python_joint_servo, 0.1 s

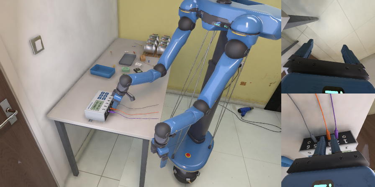R joints -19 34 71 -17 -94 54, 660 -88 74, 26 -21 -94, 62 78 0, 21. L joints 14 23 79 0 -102 -14, 561 335 2, 0 0 -100, 0 100 0, 94. Torso joints 651. Base. Camera 928 803 887, -36 -71 -61, -90 43 4
right.servo_j([-0.325, 0.595, 1.246, -0.289, -1.648, 0.942])
right.gripper.move(0.021)
left.servo_j([0.243, 0.406, 1.372, 0.000, -1.778, -0.243])
left.gripper.move(0.094)
torso.move(0.651)
base.move(0.000, 0.000, 0.000)

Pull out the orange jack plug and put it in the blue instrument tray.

right.servo_j([-0.316, 0.596, 1.193, -0.286, -1.593, 0.949])
base.move(0.000, 0.000, 0.001)
